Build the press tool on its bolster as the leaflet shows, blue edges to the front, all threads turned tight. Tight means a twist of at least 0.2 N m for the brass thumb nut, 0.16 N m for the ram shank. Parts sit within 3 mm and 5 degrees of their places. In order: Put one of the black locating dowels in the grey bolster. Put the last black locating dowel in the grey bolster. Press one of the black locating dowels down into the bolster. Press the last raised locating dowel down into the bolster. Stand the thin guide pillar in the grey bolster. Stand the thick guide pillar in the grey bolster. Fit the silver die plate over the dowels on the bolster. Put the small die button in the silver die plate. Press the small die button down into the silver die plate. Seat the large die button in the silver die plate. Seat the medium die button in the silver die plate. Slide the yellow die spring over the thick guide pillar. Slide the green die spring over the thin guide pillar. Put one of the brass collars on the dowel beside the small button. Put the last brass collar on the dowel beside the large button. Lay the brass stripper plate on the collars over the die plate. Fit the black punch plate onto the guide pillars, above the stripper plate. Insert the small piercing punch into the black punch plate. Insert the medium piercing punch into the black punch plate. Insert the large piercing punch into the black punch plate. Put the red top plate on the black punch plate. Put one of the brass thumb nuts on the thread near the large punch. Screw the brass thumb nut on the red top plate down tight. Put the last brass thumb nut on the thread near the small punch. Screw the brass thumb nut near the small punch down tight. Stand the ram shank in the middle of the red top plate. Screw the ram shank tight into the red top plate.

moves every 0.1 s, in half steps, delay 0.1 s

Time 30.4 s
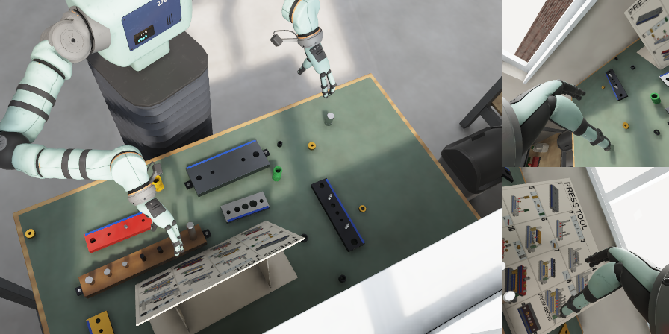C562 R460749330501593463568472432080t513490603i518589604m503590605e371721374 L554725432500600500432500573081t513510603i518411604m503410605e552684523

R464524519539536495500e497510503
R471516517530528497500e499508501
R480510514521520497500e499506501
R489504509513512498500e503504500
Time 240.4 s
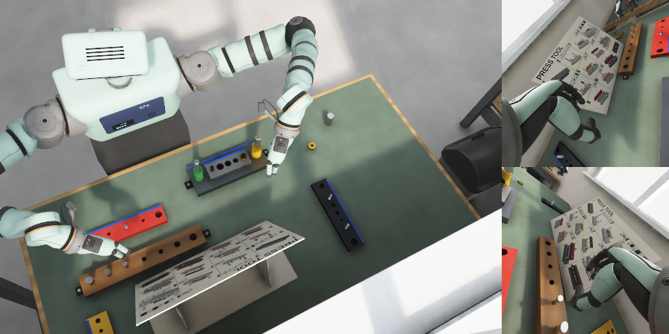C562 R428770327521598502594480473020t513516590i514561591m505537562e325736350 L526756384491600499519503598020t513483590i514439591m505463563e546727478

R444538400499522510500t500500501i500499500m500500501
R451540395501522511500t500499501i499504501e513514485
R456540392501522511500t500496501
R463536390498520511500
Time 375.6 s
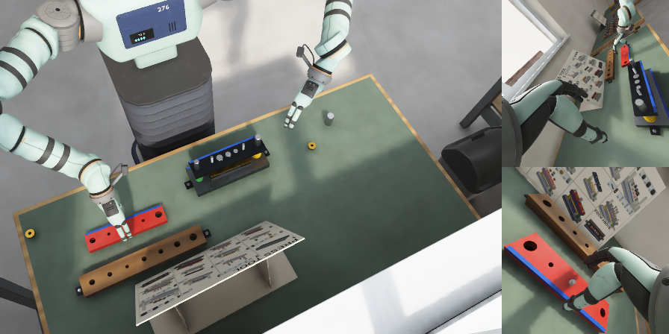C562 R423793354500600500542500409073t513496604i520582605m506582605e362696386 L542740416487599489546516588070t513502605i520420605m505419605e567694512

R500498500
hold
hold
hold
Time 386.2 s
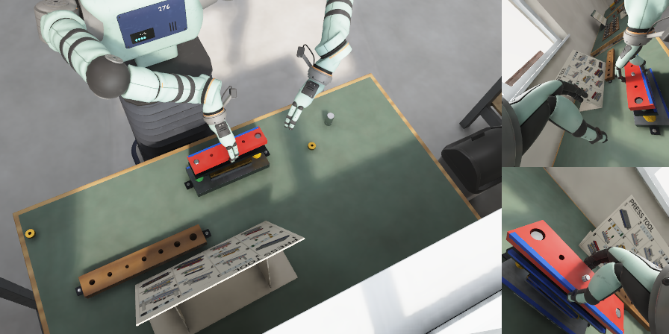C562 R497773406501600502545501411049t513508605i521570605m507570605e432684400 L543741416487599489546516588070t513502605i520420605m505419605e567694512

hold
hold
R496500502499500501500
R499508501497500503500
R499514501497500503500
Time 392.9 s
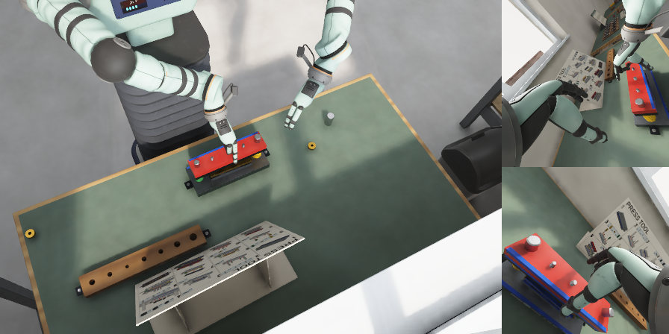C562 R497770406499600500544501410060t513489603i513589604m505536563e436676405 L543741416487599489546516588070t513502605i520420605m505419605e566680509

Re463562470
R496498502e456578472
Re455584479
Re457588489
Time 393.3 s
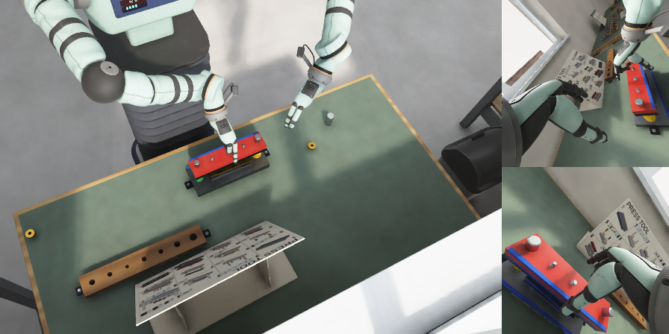C562 R497770406499600501544501410060t513489603i513589604m505536563e429687399 L543741416487599489546516588070t513502605i520420605m505419605e566679509

Re464578498
hold
hold
hold
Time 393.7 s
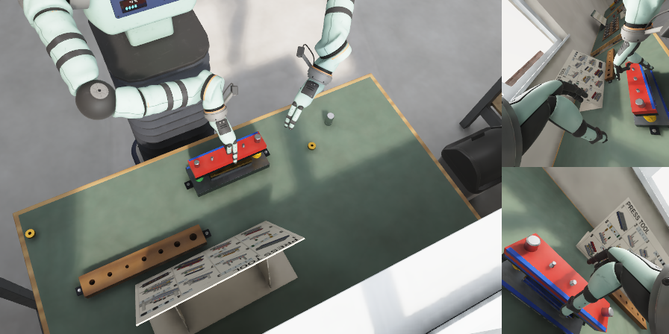C562 R497770406499600500544501410060t513489603i513589604m505536563e422702398 L543740416487599489546516588070t513502605i520420605m505419605e566679509

R497496500
hold
Re492524503
Re485546508
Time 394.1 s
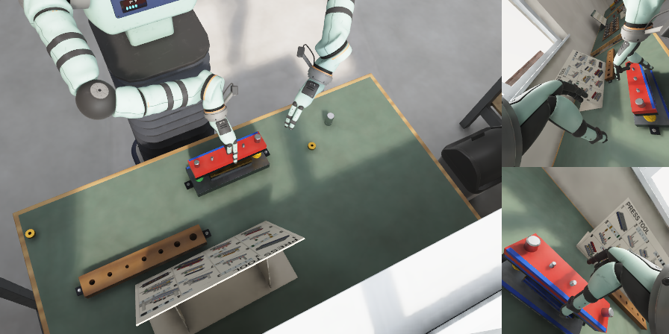C562 R497770406499600500544501410060t513489603i513589604m505536563e422702398 L543741416487599489546516588070t513502605i520420605m505419605e566679509

Re482558514
Re481562518
Re488544516
hold
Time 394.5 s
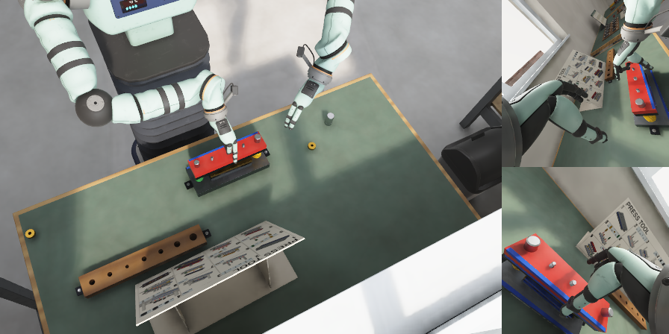C562 R497770406499600501544501410060t513489603i513589604m505536563e417713400 L543741416487599489546516588070t513502605i520420605m505419605e566679509

hold
hold
hold
R494480498500498500500t500502501i500498501
R490464491500496500500t500507501i500493501
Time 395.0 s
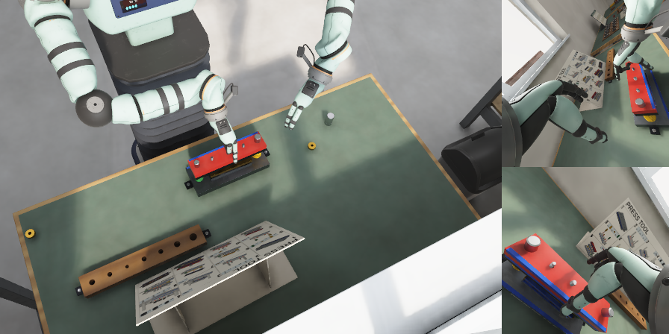C562 R497770406499600500544501410060t513489603i513589604m505536563e417715401 L543741416487599489546516588070t513502605i520420605m505419605e566679509

R477468472500494500500t500511501i500489501
R461478450500490500500t500512501i500488501
R446494428500488500500i500491499
R434508412500486500500t500506499i500491499
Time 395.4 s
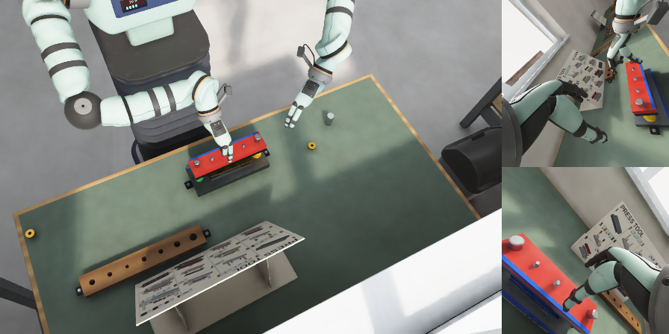C562 R492764400499600500549501413045t513499605i513577606m505536563e410712396 L543741416487599489546516588070t513502605i520420605m505419605e566679509

R426514405500486500500t500504499i500490500e410482472
R425514407500486500500t500507499i500494500e412478479
R424514411500484500500t499502500i500495500m500500499e416482487
R419514413499484499500t501521497i502479495m500500498e419480492
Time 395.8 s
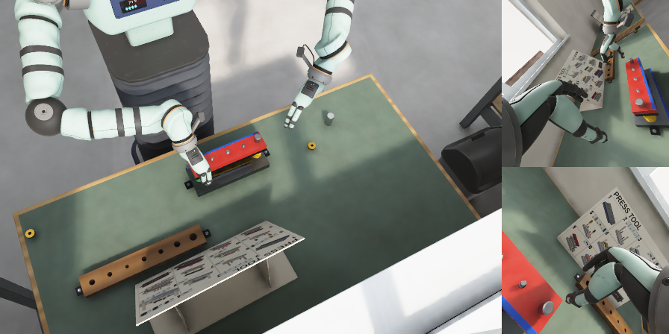C562 R477767379499600500558501418032t513507605i513567605m505536563e391708390 L542741416487599489546516588070t513502605i520420605m505419605e566680509

R415516417499486499500t500501500i500499500m500501500
R412516422500486500500t500501500i500503501
R408518426501484499500i499510502m500500501
R404518431500484500500t499499500
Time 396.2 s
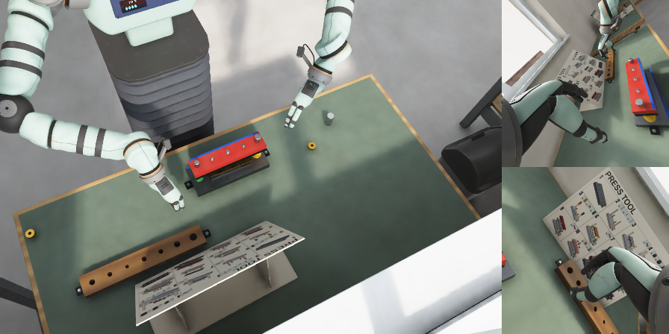C562 R459771360499600500567500426022t513514605i513561605m505537562e373704389 L543740416487599489546516588070t513502605i520420605m505419605e566679509

R398516440500486500500
R395516447500486500500
R390518459500484500500e455472508
R386518472500484500500e455472511
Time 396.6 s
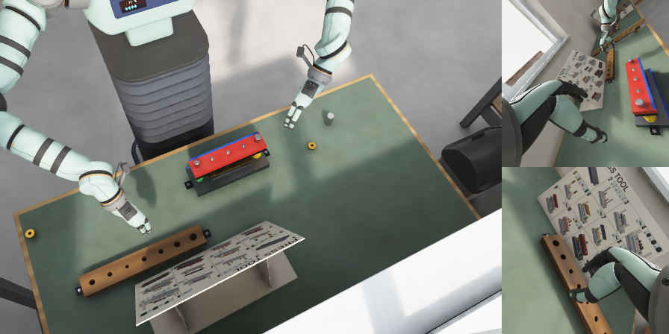C562 R437776346499600500575501434024t512513605i513565605m505536563e360699391 L542740416487599489546516588070t513502605i520420605m505419605e566679509

R384516486500484500500
R382516497500484500500
R382516513500484500500
R384514526500484500500
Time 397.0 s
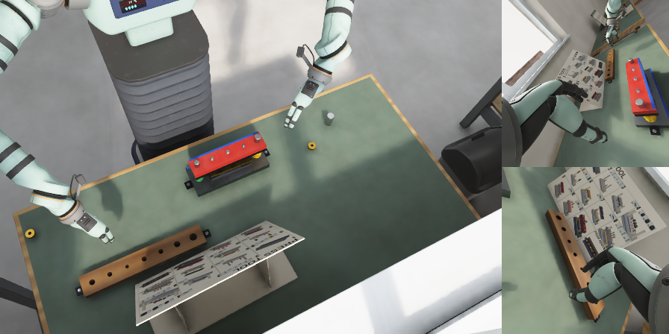C562 R411780342500600500582500443024t512513605i513565605m505536563e348695396 L542740416487599489546516588070t513502605i520420605m505419605e566679509

R387514531500484500500
R386516533500484500500
R386516533500484500500
R389514532500484500500
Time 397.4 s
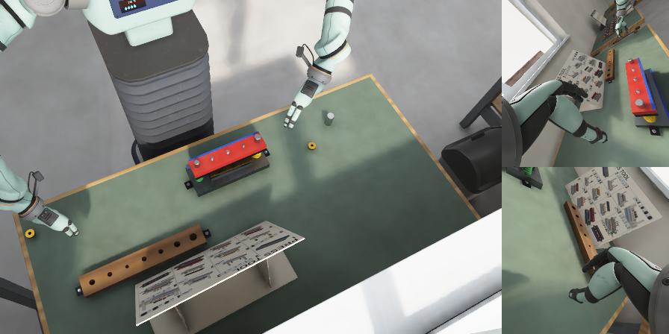C562 R388784346500600500588500452024t512513605i513565605m505536563e333700408 L542740416487599489546516588070t513502605i520420605m505419605e566679509

R397514532500484500500
R408518528500486500500e477528538
R435530520500490500500e493544529
R463542512500492500500e510552516
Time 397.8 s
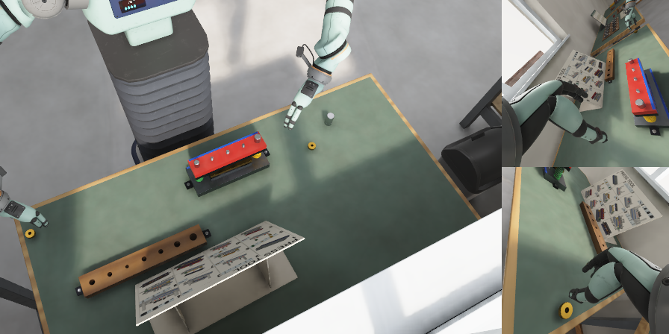C562 R362788354500600500593500464024t512513605i513565605m505536563e325704418 L542740416487599489546516588070t513502605i520420605m505419605e566680509

R483538507499494501500e515544508
R497528503e514532502
R501512501
hold
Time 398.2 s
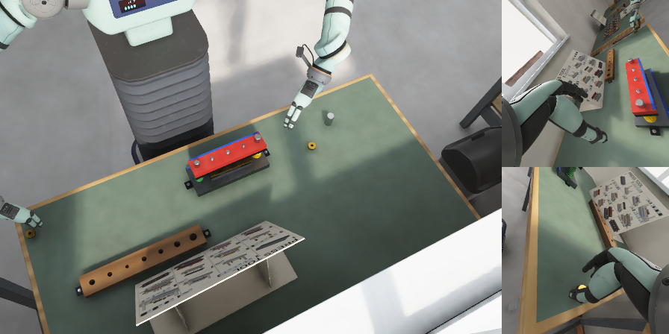C562 R357796355500600500595500468024t512513605i513565605m505536563e327714420 L542740415487599489546516588070t513502605i520420605m505419605e566680509

hold
hold
hold
hold
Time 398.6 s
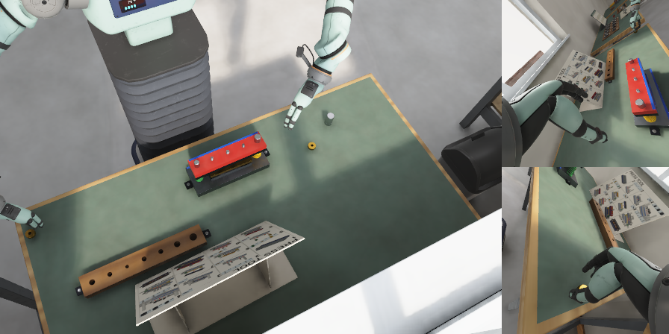C562 R357797355500600500595500468024t512513605i513565605m505536563e328714420 L542740416487599489546516588070t513502605i520420605m505419605e566679509

R504498501
hold
hold
hold
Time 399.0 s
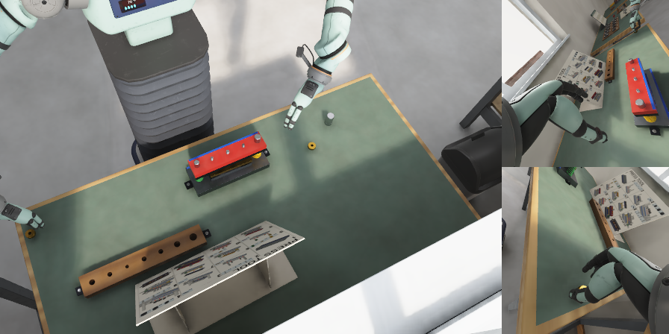C562 R357798355500600500595500468024t512513605i513565605m505536563e328714420 L542740415487599489546516588070t513502605i520420605m505419605e566679509

R500496503e500508503
Re502522513
Re505532518
Re507536519
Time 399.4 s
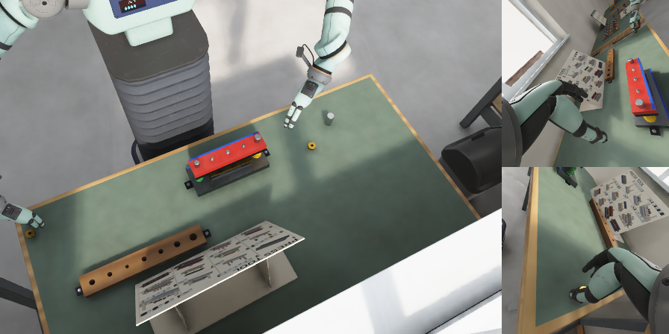C562 R357797355500600500595500468024t512513605i513565605m505536563e328716422 L542740416487599489546516588070t513502605i520420605m505419605e566680509

Re511540521
Re515540519
hold
hold
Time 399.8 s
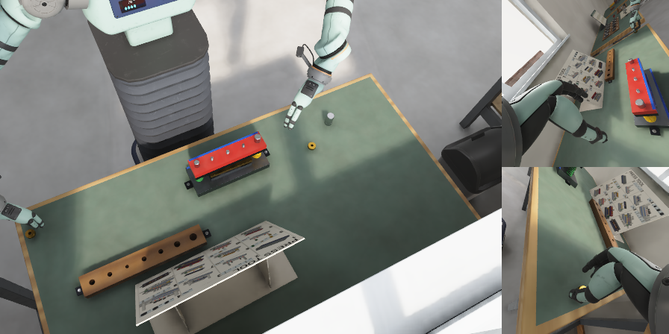C562 R357797355500600500595500468024t512513605i513565605m505536563e330724426 L542740416487599489546516588070t513502605i520420605m505419605e566680509

hold
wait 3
R495496488
R488496474
R488496471
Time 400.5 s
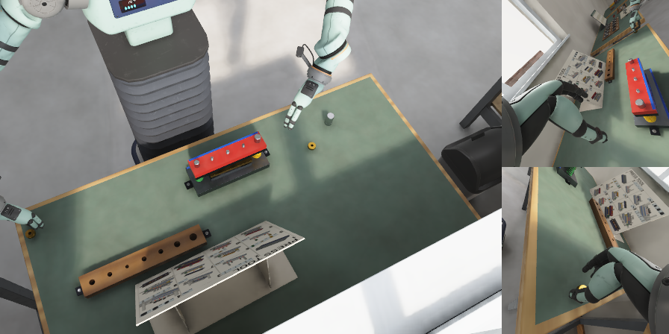C562 R357797354500600500595500468024t512513605i513565605m505536563e331725425 L542740416487599489546516588070t513502605i520420605m505419605e566680509

R489496477
R494496489
R499496499500500500500
hold
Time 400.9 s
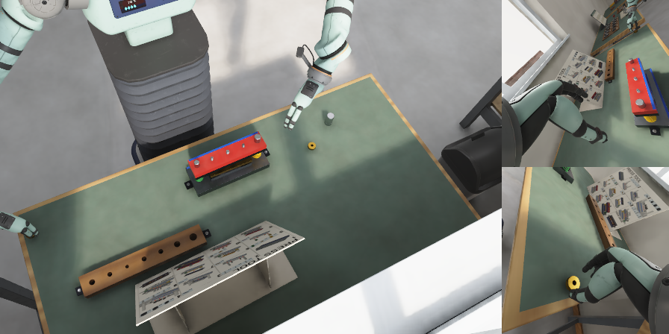C562 R355797349500600500595500468024t512513605i513565605m505536563e336725420 L542740415487599489546516588070t513502605i520420605m505419605e566680509

hold
hold
hold
R500496500
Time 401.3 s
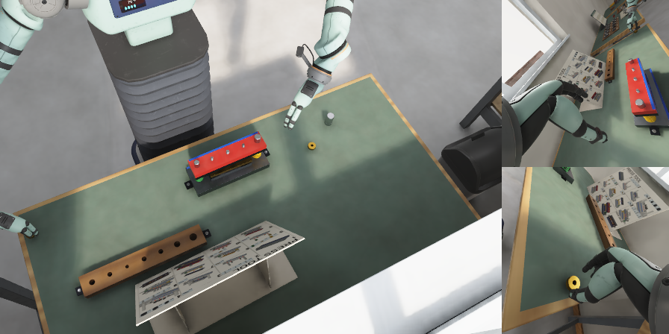C562 R355797349500600500595500468024t512513605i513565605m505536563e336725420 L542740416487599489546516588070t513502605i520420605m505419605e566679509

hold
hold
hold
R500508503
R501520501
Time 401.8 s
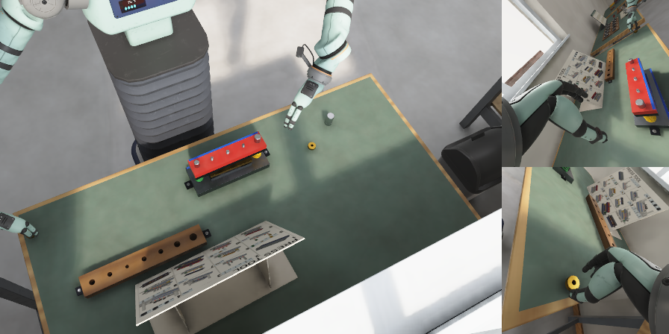C562 R355797348500600500595500468024t512513605i513565605m505536563e336725420 L542740416487599489546516588070t513502605i520420605m505419605e566679509

R503522500
R501518501499500501500
R500510503
hold
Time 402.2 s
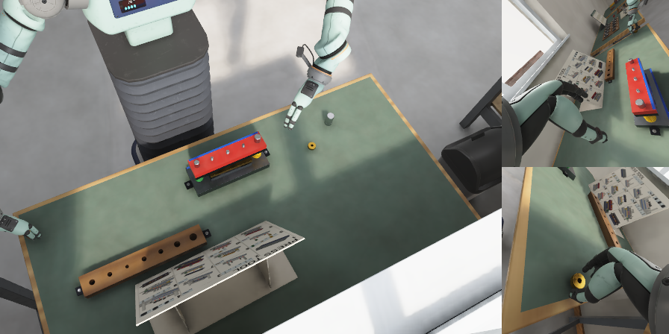C562 R355802348500600500595500468024t512513605i513565605m505536563e340727418 L542740415487599489546516588070t513502605i520420605m505419605e566680509

hold
hold
hold
Rt500506500i500495500
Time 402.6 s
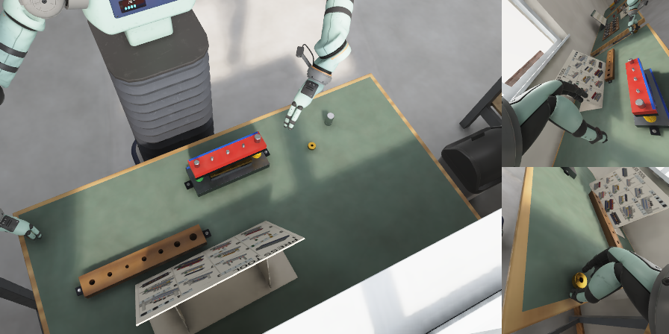C562 R355803348500600500595500468024t512513605i513565605m505536563e340728418 L542740416487599489546516588070t513502605i520420605m505419605e566679509

hold
Rt500506500i500494500
Rt500505500i500494500
Rt500505500i500494500
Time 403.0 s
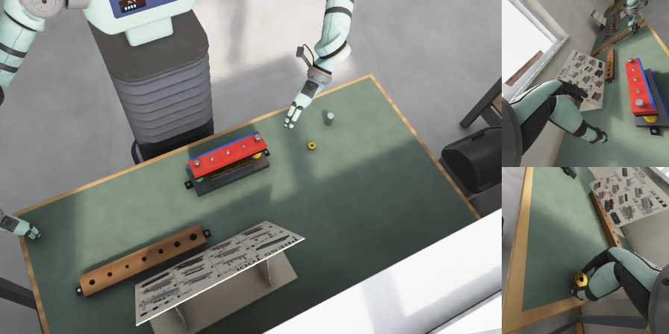C562 R355803348500600500595500468016t512519605i513559606m505536562e340728418 L542740415487599489546516588070t513502605i520420605m505419605e566680509

Rt500505500i500494500
Rt500503499i500495499
Rt501509498i501490497m500500498
Rt502516495i503484494m500500497
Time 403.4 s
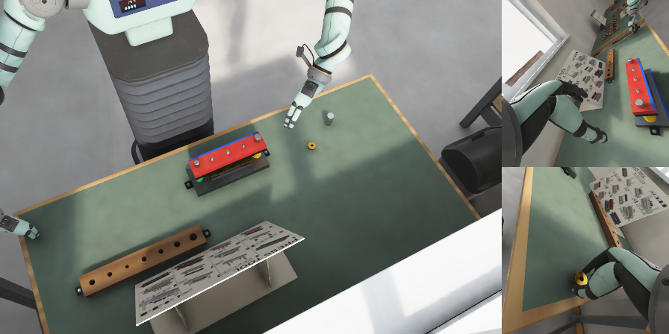C562 R355803348500600500595500468013t512520605i513556606m505536562e340728418 L542740416487599489546516588070t513502605i520420605m505419605e566679509

Rt502517495
Rt502518495i502484495m500500497
hold
Rm500500497
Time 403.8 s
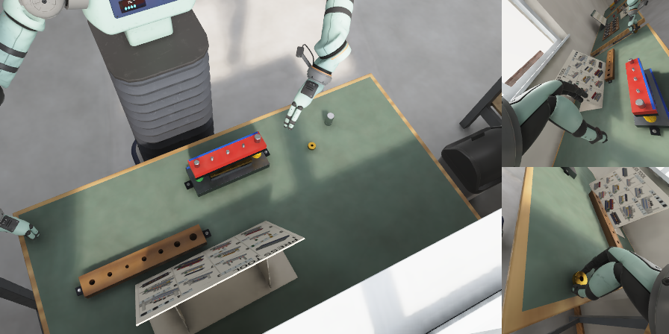C562 R355803348500600500595500468011t513522604i513555605m505536559e340728418 L542740416487599489546516588070t513502605i520420605m505419605e566679509

hold
hold
R501488501m500500497
R501478501
R500470503
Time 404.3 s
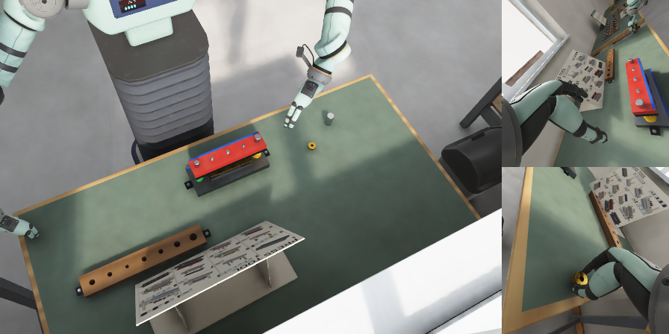C562 R355802348500600500595500468011t513522604i512555605m505537556e339727418 L542740416487599489546516588070t513502605i520420605m505419605e566679509

R500466503
R500470503m500501499
R500480503
hold
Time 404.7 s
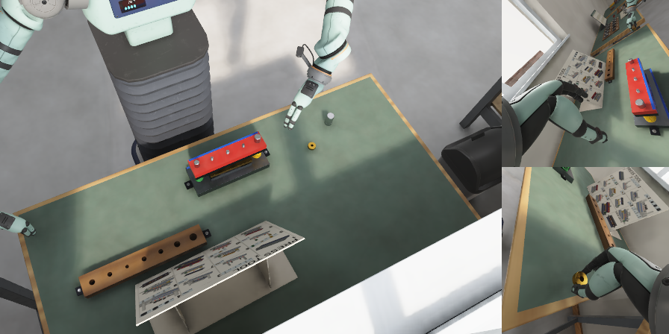C562 R355796348500600500595500468011t513522604i512555605m505537554e335725420 L542740416487599489546516588070t513502605i520420605m505419605e566679509

hold
hold
B501503500
B505514500
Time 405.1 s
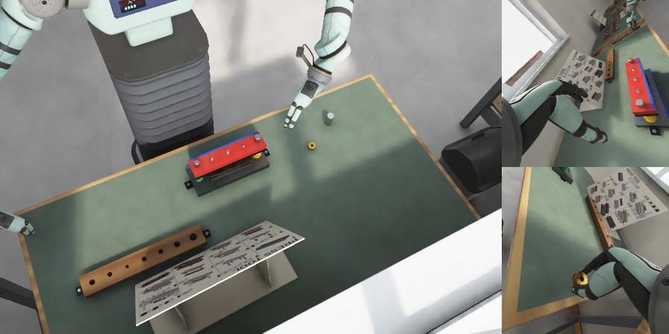C562 R355795348500600500595500468012t513522604i512555605m505537553e335724420 L542740415487599489546516588070t513502605i520420605m505419605e566680509

R503494503 L503498503 B511529500
L514502505500500500500 B516541500
B518548500
B519550500
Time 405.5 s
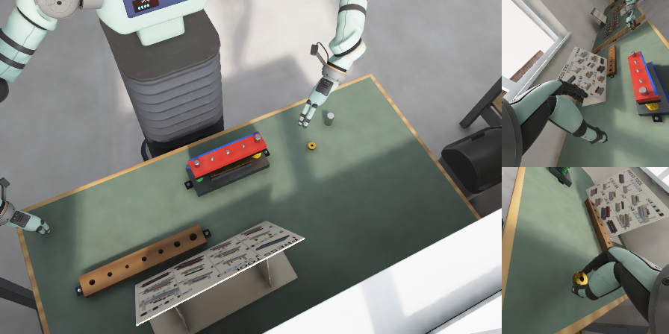C562 R369796350500600500595500468012t513522604i512555605m505537553e346724422 L556740417488599489546515588070t513502605i520420605m505419605e578680510

B518547500
B515538499
B510526499
B504511500
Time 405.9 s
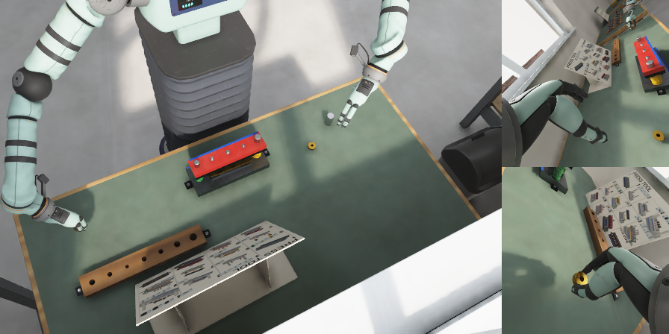C562 R392794352499600500595501468012t513522604i512555605m505537553e368724424 L580741419487599489546516587070t513502605i520420605m505419605e600679512

hold
hold
hold
Rt501517495
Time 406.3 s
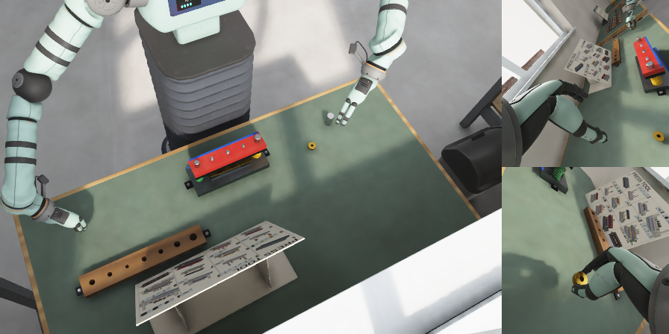C562 R390796352500600500595499468012t513522604i512555605m505537553e371724424 L577740419488599489546515587070t513502605i520420605m505419605e603679512

hold
hold
hold
hold
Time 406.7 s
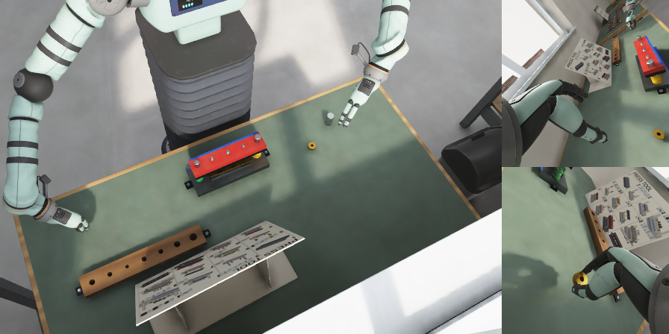C562 R392795352500600500595500468012t512522604i512555605m505537553e371724424 L579741419488599489546515588070t513502605i520420605m505419605e603679512

hold
hold
Re495488493
R504496501e491474486
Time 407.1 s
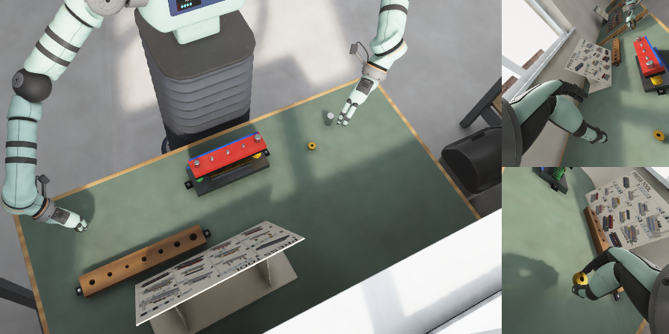C562 R391795352500600500595500468012t512522604i512555605m505537553e371724424 L578740419488599489546515588070t513502605i520420605m505419605e603679512

Re489468485
Re492468485
Re493468483
Re497470482
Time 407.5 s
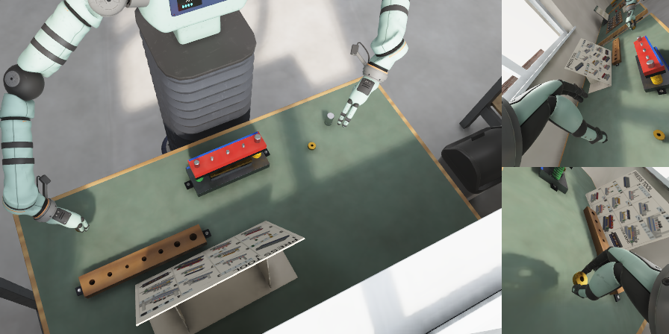C562 R392795352500600500595500468012t512522604i512555605m505537553e369718421 L579740419488599489546515588070t513502605i520420605m505419605e603679512

Re500478484
hold
R500496503
hold
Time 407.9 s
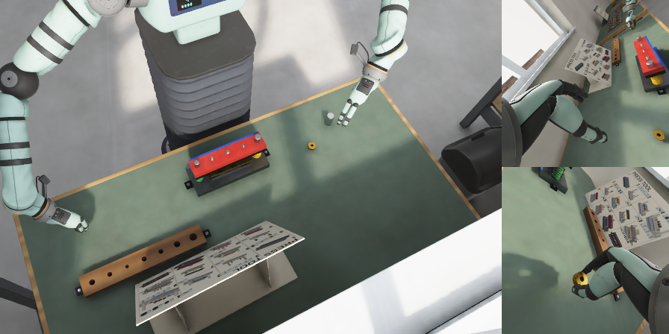C562 R391795352500600500595500468012t512522604i512555605m505537553e368713418 L579740419488599489546515588070t513502605i520420605m505419605e603679512

hold
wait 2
Re502488491
Re503480484
hold
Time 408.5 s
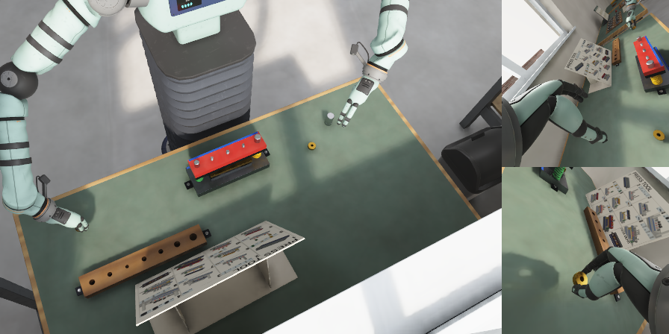C562 R391795352500600500595500468012t512522604i512555605m505537553e368712418 L579740419488599489546515588070t513502605i520420605m505419605e603679512

hold
hold
R512492508500486500500 L481498497495504506500
R524486516500470500500 L460502488489510512500
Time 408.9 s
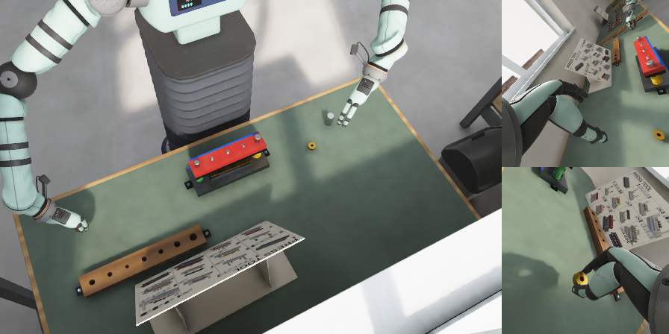C562 R392795352500600500595500469012t512522604i512555605m505537553e369710417 L578740419487599489546516587070t513502605i520420605m505419605e603679512

R543480524500450500500e511512496 L431506479484518521500
R560476532500432500500e518524495 L409508470479524530500
R565474536500424500500e525518487 L409510470479524532500
R567472535501420501500 L422508474482522529500
